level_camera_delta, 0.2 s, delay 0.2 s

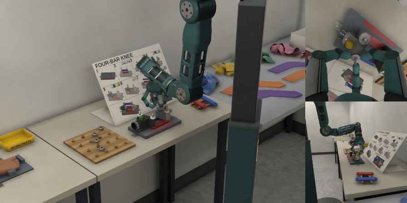R 13 985 2021, 0 100 0, -69 0 -72, 27, tips 0 -23 136, 19 11 136, -18 11 136. Base. Camera 1052, 0 42 91, 100 1 0

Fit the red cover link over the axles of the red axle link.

R507473506500503500518t500492501i508505500m491505500 B500500500
